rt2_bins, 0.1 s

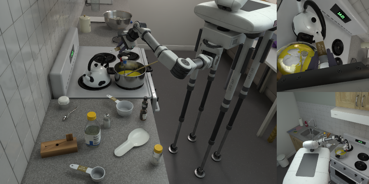R 647 -412 1150, 22 -57 -79, -4 -82 57, 26. Base. Camera 1435 676 1781, -54 -60 -58, -77 63 7

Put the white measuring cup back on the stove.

0 126 118 131 135 122 116 215 128 128 128
